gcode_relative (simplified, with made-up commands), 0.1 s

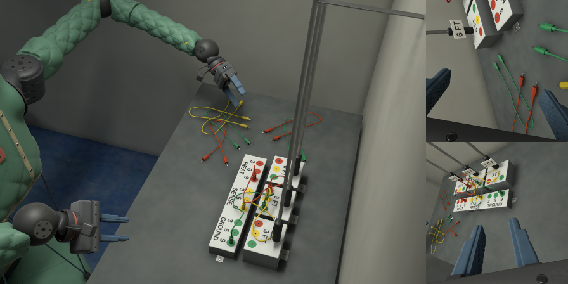R 630 -204 307, 60 58 -56, 32 -81 -50, 30. L 713 553 156, 73 -47 -50, -27 46 -84, 110. Base. Camera 1032 -835 1249, -21 71 -68, 95 30 1

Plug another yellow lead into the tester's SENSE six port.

T2 G91 G1 X-1.3 Y1.0 Z-7.9 A3.4 B0.2 C-1.7 S110.0
